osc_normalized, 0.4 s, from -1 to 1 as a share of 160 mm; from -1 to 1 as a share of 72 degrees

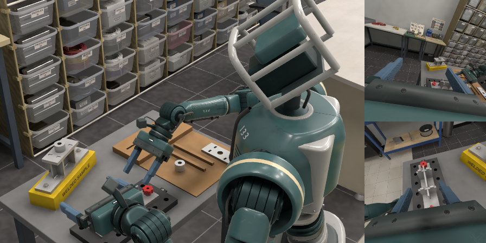R 452 -54 130, 29 69 -66, 92 -38 0, 68. L 396 316 363, 87 -46 -18, -46 -89 3, 110. Base. Camera -86 1114 1124, 27 -80 -54, -95 -32 0

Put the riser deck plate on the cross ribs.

[-0.006, -0.001, 0.000, 0.000, 0.000, 0.000, -0.23, 0.000, 0.000, 0.000, 0.000, 0.000, 0.000, -1.00, -0.066, 0.267, -0.045]
